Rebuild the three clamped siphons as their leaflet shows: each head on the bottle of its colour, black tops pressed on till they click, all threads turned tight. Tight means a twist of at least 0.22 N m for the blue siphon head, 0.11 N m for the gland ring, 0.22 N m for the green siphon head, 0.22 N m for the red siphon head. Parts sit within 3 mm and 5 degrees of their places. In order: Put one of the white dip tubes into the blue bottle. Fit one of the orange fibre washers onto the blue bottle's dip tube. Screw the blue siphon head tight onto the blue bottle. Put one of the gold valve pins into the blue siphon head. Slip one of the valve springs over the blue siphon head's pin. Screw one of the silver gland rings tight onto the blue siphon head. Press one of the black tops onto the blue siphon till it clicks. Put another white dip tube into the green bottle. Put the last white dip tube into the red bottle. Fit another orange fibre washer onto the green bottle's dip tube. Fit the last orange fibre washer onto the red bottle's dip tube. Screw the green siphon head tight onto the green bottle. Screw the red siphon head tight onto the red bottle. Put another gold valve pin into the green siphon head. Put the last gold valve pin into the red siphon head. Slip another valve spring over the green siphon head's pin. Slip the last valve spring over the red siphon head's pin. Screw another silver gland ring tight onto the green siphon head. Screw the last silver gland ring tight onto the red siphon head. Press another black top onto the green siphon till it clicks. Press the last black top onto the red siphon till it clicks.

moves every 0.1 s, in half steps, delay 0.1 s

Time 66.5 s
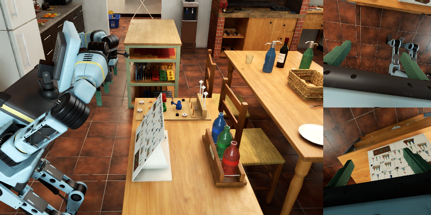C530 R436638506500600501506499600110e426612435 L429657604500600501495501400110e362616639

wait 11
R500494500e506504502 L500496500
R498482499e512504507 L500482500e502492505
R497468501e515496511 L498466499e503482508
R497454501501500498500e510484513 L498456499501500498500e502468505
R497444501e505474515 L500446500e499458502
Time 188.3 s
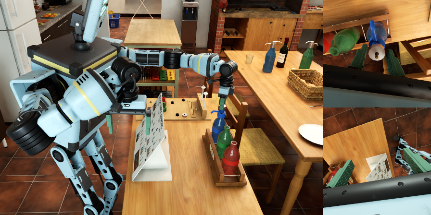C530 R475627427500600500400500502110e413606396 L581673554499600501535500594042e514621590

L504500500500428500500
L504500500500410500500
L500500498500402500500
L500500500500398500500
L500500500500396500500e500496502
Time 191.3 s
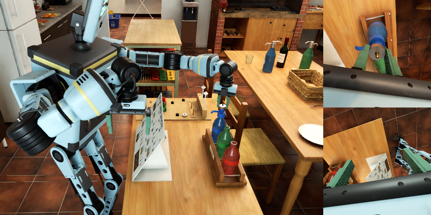C530 R474627427500600500400500502110e413606396 L581673554499600500594501465033e514623590

hold
L502500500500530498500
L502500500500574498500
L502500500500598498500
L502500500500602498500e500492502
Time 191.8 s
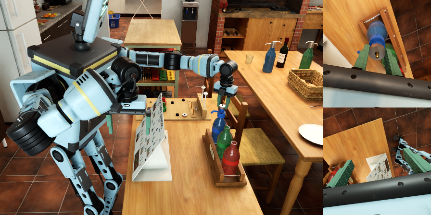C530 R475627427500600500400500502110e413606396 L581673554499600500576501435033e514623590

L500500500500604498500
L500500500500604498500
L500500502500604498500
L500500502500606500500
L500500502500604500500
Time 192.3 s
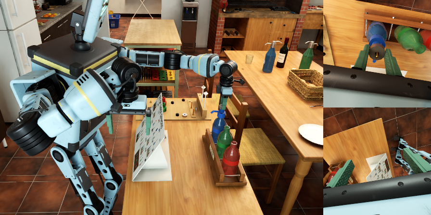C530 R475627427500600500400500502110e413606396 L582673553500600500488500401033e514622590

L500500502500604500500
L500500502500604500500e500492502
L500500502500602498500
L500500504500604498500
L502500504500604500500
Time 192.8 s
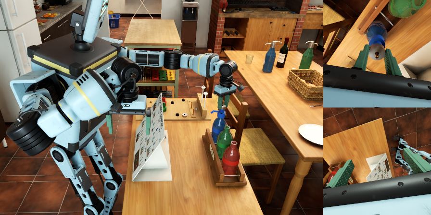C530 R475627427500600500400500502110e413606396 L581673553500600500411500454033e514622590

L502500504500604500500
L502500504500604498500
L502500504500604498500
L502500504500604498500e500492502
L504500504500604498500
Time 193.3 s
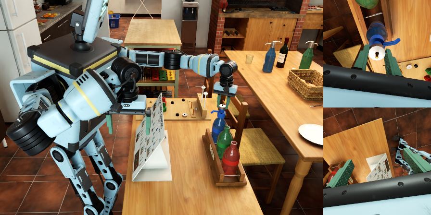C530 R475627427500600500400500502110e413606396 L581673553499600500418499558033e514621590

L504500504500604498500
L504500504500604496500
L504500502500604496500
L504500502498602498500
L504500502498602498500
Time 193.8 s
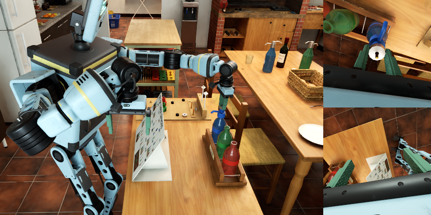C530 R475627427500600500400500502110e413606396 L581673553499600500502500600033e514621590

L504500502498572498500e502494506
L504500502498530498500
hold
hold
L502500500500500500500
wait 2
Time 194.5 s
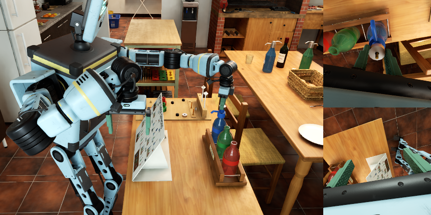C530 R474627427500600500400500502110e413606396 L581673554499600500535500594033e514621590

hold
L502500500500498500510
L502500500500498500509
L500500500
hold
L500500500500492500500
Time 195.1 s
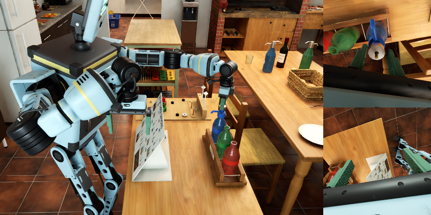C530 R475627427500600500400500502110e413606396 L581673554499600500535500594042e514621590

L500500500498456500500
L502500500498418500500
L502500500500400500500
L500500500500396500500
L500500500500396502500
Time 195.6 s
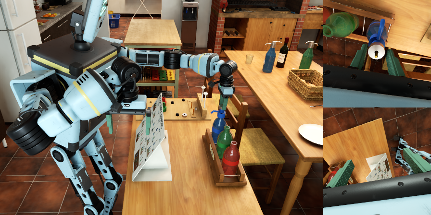C530 R475627427500600500400500502110e413606396 L582673554500600500483500599042e514621591

L500500500500396502500e500494496
L500500498500396500500
L500498500500396500500
L500500500500396502500
L500500500500396502500
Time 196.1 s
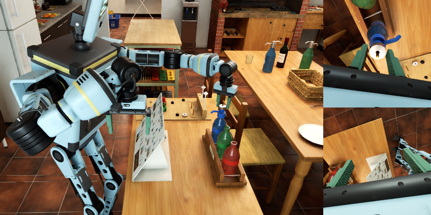C530 R475627427500600500400500502110e413606396 L582673554500600500405500532042e514622590

L500500500500396500500
L500500502500394500500e500498502
L500500500500396502500
L500498498500396502500
L498504500500396502500
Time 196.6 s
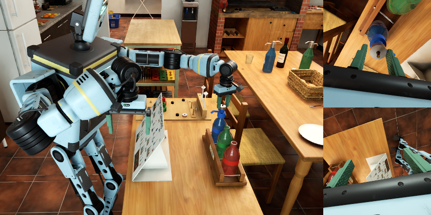C530 R475626427500600500400500502110e413606396 L582673554500600500415500447042e514622590

L500500502500396500500
L502498502500396500500e502496506
L500498500500396500500
L500500500500396500500
L500500498498396500500
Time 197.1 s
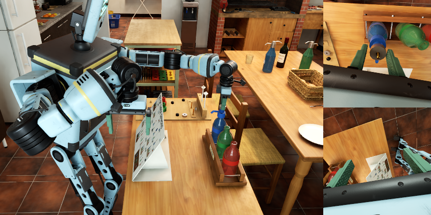C530 R475627427500600500400500502110e413606396 L582673554500600500497500400042e514622590

L500502500498396502500
L500500500500396502500
L500498500500396500500e500496500
L500500498500402500500
L500500502500440500500
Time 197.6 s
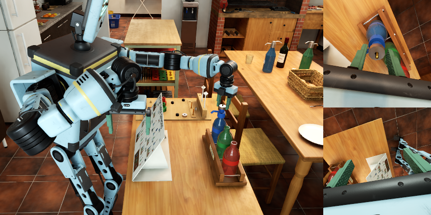C530 R475627427500600500400500502110e413606396 L582673554499600500581500442042e514623590

L498502500500480500500
hold
L500500500500500500460
L500500500500500500460
L500500500500502500460
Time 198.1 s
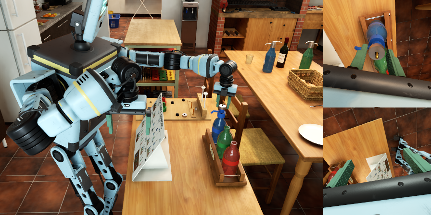C530 R475627427500600500400500502110e413606396 L582673554500600500594500466041e514623590

hold
L502500498500508500500
L502500498500544500500
L500500498500586500500
L500500498500606500500
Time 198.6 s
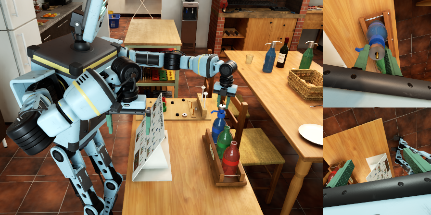C530 R474627427500600500400500502110e413606396 L582673554499600500583500445033e514623590

L500500500500610500500
L500500500500610498500e500494504
L500500500500610498500
L498500500500610498500
L498500502500610500500
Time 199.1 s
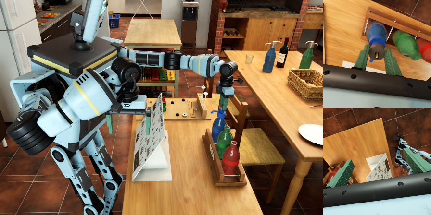C530 R475627427500600500400500502110e413606396 L582673553500600500506500400033e514622590

L498500502500608500500
L498500502500608500500e502494504
L500500504500608500500
L500500504500610498500
L500500504500608498500
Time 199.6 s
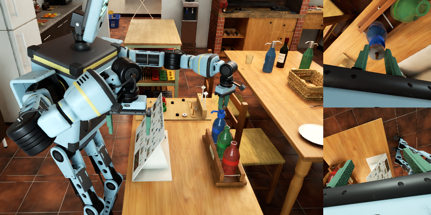C530 R475627427500600500400500502110e413606396 L582673553499600500418499443033e514622590

L500500504502608498500
L502500504502610498500
L502500504500610498500e500494502
L502500504500610498500
L504500504500608496500
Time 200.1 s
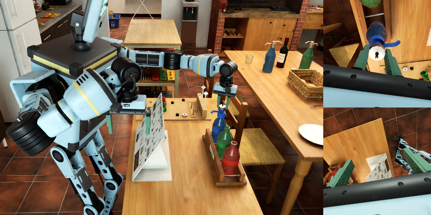C530 R474627427500600500400500502110e413606396 L581673553499600500414499550033e514621590

L504500504500608496500
L504500504500604496500
L504500502500582498500
L504500502498554498500
L504500502498526498500
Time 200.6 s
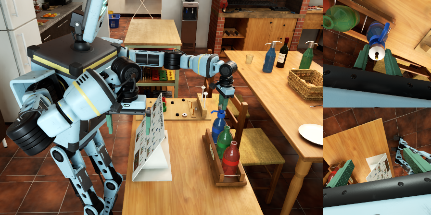C530 R474627427500600500400500502110e413606396 L581673553499600500483499599033e514622590

hold
L504500502500504498500
hold
hold
L500500500500500500500
hold
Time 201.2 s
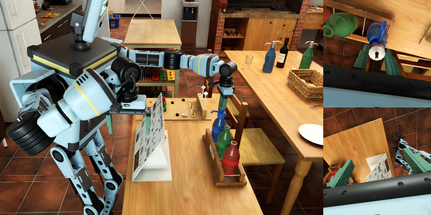C530 R475627427500600500400500502110e413606396 L581673553499600500490500600033e514622590

hold
hold
L502500500500500500511
hold
L500500500
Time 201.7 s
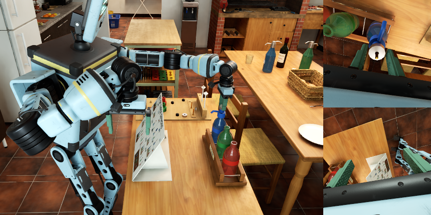C530 R475627427500600500400500502110e413606396 L581673553499600500490500600044e514622590

hold
hold
hold
L502476500500500498500
L502450506
L492438527500488500500
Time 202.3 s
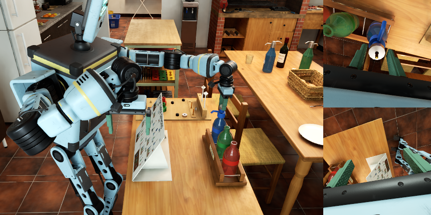C530 R475627427500600500400500502110e413606396 L581670554500600500491500600044e514620591

L482450553500474500489
L476470578500462500500
L470490596500454502500
L468508604500450502500
L466516602500450502500e465512606
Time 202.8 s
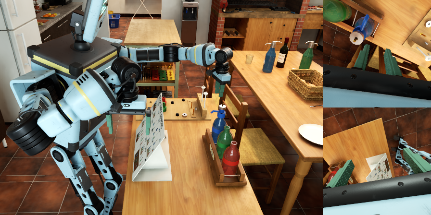C530 R475627427500600500400500502110e413606396 L576661569500600500465500594033e512619610

L466522602500450502500e462510597
L468526600500450502500e457512589
L468530600500450500500
L468532598498450500500
L468536596500450502500
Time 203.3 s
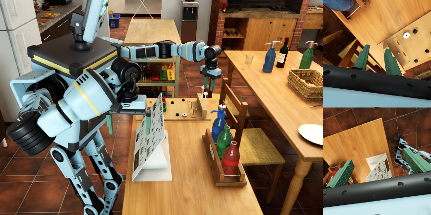C530 R475627427500600500400500502110e413606396 L566668600500600500423500563033e499623640

L468538596500450502500
L468540594500450502500
L470542594500450500500
L470544594500450500500
L470544594500450500500
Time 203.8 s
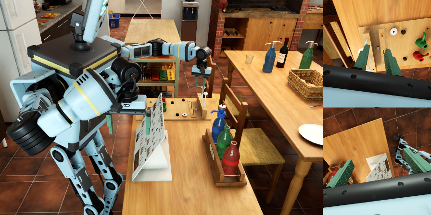C530 R475627427500600500400500502110e413606396 L558678623500600500403500525033e488625653

L470548594500450502500
L470550592500450502500
L471552590500450500500
L471554586500450500500
L471558586500450500500
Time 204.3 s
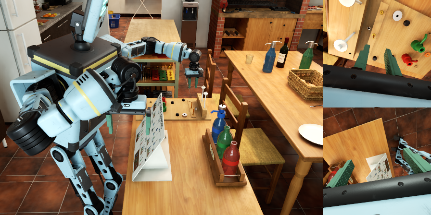C530 R475627427500600500400500502110e413606396 L550691649499600500403499477033e475624662

L473562584500450500500
L473566580500450500500
L476570576500450500500
L479576566500452500500
L482578555500456500500
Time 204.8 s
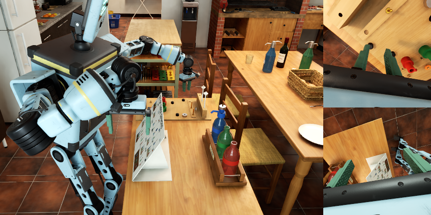C530 R475627427500600500400500502110e413606396 L541710673499600500427500431033e472627664

L489564533500472500500
L495544516500488500500
L498524506
hold
hold
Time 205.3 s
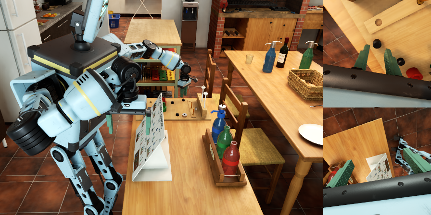C530 R475627427500600500400500502110e413606396 L539723680499600500441499419033e474631662

hold
L502514500
L502530498e515510487
L502532498
L502522500
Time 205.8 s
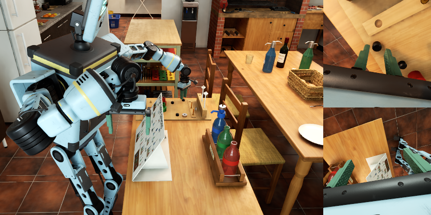C530 R475626427500600500400500502110e413606396 L539727679499600500440499420033e476632661

L498522500
L500518500
hold
hold
L500500500
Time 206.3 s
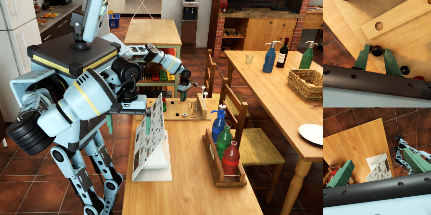C530 R475627427500600500400500502110e413606396 L540731680499600500440499420033e478635659

L500500500500500500467
hold
hold
hold
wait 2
L502472494
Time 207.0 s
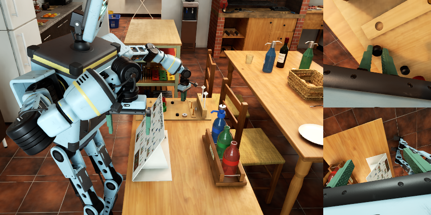C530 R475627427500600500400500502110e413606396 L540731680499600500440500420021e478635659

L505442484500502500500
L511422465500506500500
L519418443500510500500
L524422430500510500500
L526430422500510500500
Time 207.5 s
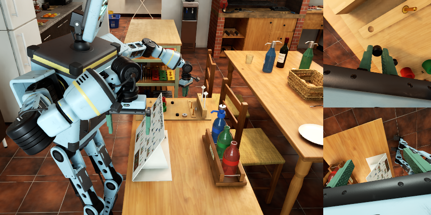C530 R474627427500600500400500502110e413606396 L542716672500600500437500422021e474628663

L527436420500510500500
L527438414500512500500
L529444412500510502500
L529446410500510502500
L530448408500510500500
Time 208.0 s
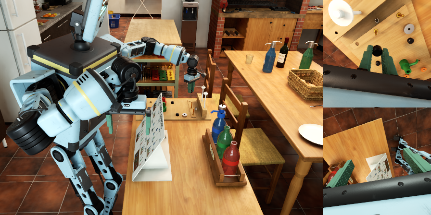C530 R474627427500600500400500502110e413606396 L550698650500600500430500429021e476625661

L530450408500510500500
L532452406500510500500e543496465
L532456406500510500500
L530456406500512500500
L530458406500512500500
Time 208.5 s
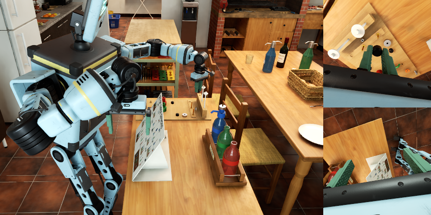C530 R475627427500600500400500502110e413606396 L558685624500600500424500436021e488625653

L532458406500510500500
L532460402500510500500
L532462402500510500500
L532464402500510500500
L532466402500510498500e544482421
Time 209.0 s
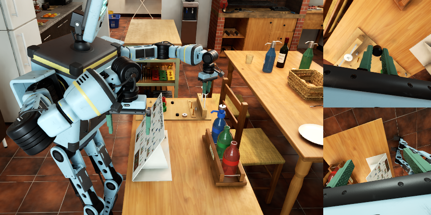C530 R475627427500600500400500502110e413606396 L568673595499600500417499444021e504624632

L532466402500510498500
L532468402500510500500
L534472400498510500500
L534476402500510498500
L532482406500510498500
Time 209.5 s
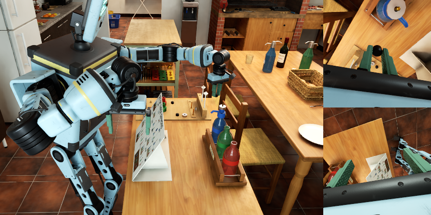C530 R475627427500600500400500502110e413606396 L577665568499600500412499453021e513619605

L524494424
L516506451500502498500
L508508477
hold
hold
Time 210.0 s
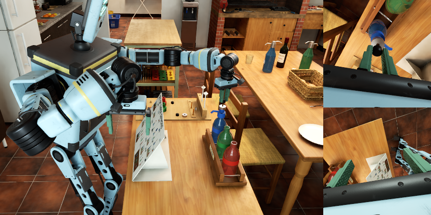C530 R475627427500600500400500502110e413606396 L582664554500600500410500456021e514618590

hold
hold
L500504500
L498506500
L498508500
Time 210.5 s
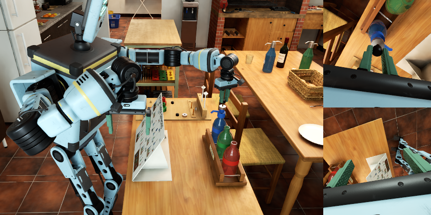C530 R475627427500600500400500502110e413606396 L582665554500600500410500456021e514618590

L498508498
L500510498
L500510500
hold
hold
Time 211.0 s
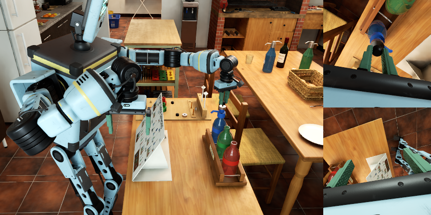C530 R475627427500600500400500502110e413606396 L581667554500600500410500456021e514619590

L500500500
hold
hold
L500506500
L500510500
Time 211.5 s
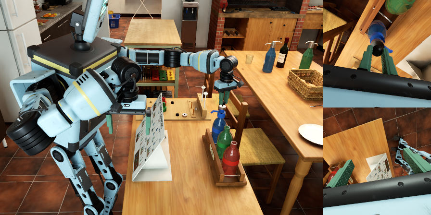C530 R475627427500600500400500502110e413606396 L581667554500600500410500456021e514619590

L500514500
L500518500
hold
hold
L502510502
